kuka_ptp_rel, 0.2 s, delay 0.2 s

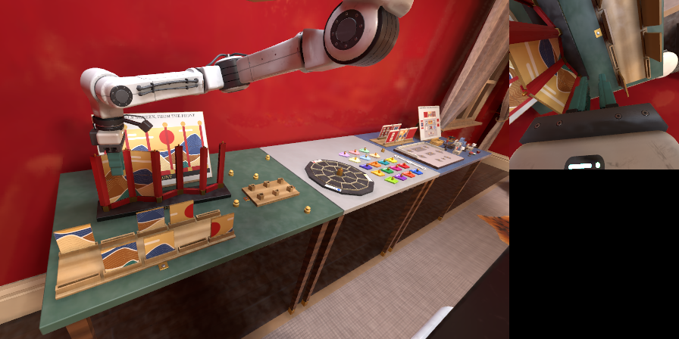R joints -12 69 -97 94 69 -85 29, 655 446 209, 0 -1 -100, -98 20 0, 20. Torso joints 599. Base. Camera -22 456 570, 72 -51 -47, -52 -85 13

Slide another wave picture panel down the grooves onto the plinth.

PTP_REL {A1 -7.17, A2 -1.37, A3 0.94, A4 -8.55, A5 0.14, A6 2.79, A7 -4.43}
